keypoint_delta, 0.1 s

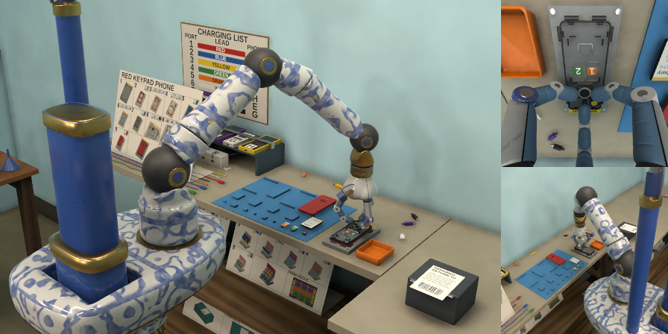R 293 805 1487, 0 100 0, -32 0 95, 21, tips 0 -19 133, 16 10 133, -16 9 133. Base. Camera 838, 0 39 92, 100 0 0

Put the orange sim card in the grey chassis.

R486494504501500494498500504t500498500i502501500m498501500 B500500500
